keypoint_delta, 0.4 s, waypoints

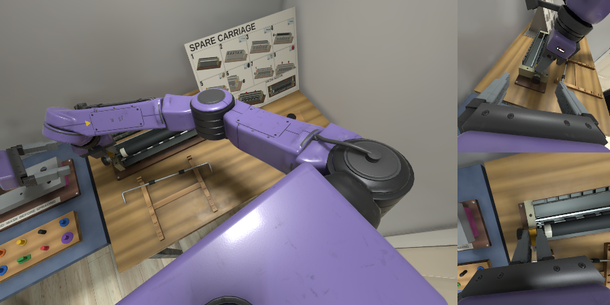R -389 585 306, -11 97 20, 87 0 49, 15. L -489 526 253, 67 50 55, 63 0 -77, 94. Base. Head -36 63. Camera 1498, 0 89 46, 100 0 0

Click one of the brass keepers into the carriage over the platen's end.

R501507499512501508485501493 L500500500 B500500500
